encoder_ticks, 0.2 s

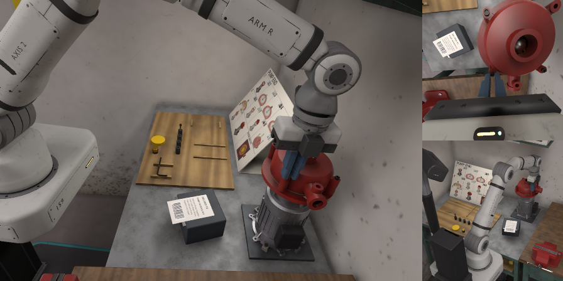R joints 2 36 77 0 67 -98, 682 -22 292, 0 0 -100, 100 10 0, 9. Torso joints 476. Base. Camera 507 -429 637, 1 82 -58, 99 7 11
2071,2460,2922,2048,2811,937,9,476,0,0,2048

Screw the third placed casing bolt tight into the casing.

2070,2458,2924,2048,2811,960,0,476,0,0,2048
